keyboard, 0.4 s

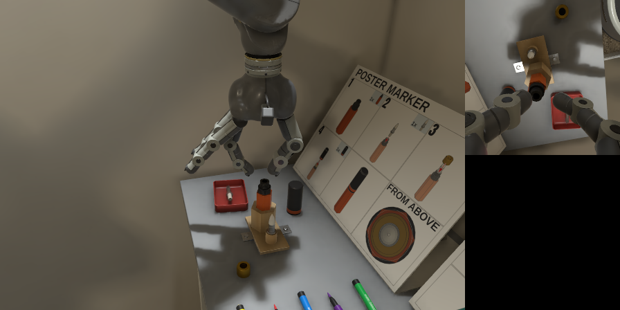R 46 354 581, 0 100 1, -100 0 4, 24, tips 0 -24 176, 30 124 157, 0 22 178, -30 121 160. Camera 519, -1 50 87, 100 2 0

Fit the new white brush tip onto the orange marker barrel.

> d17 f63 s30 e1 x1 ring 0 1 0
